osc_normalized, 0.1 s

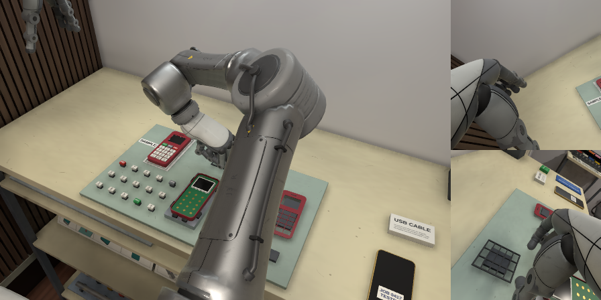R 637 -91 45, 15 -3 -99, -17 -99 1, 30, tips 14 19 123, 16 83 124, 7 47 80, -11 44 71. L 595 263 323, 0 0 -100, -100 0 0, 104, tips 9 10 133, 25 -112 135, 7 -113 135, -11 -113 131. Camera 25 -299 628, 73 23 -65, 32 -95 2

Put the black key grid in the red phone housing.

[0.055, -0.007, -0.009, -0.008, -0.014, -0.006, 0.42, 0.000, 0.000, 0.000, 0.000, 0.000, 0.000, 0.000, 0.000, 0.000, 0.000, 0.000, 0.000, 0.000, 0.000, 0.000, 0.000, 0.000, 0.000, -1.00, 0.000, 0.000, 0.000, 0.000, 0.000, 0.000, 0.000, 0.000, 0.000, 0.000, 0.000, 0.000]
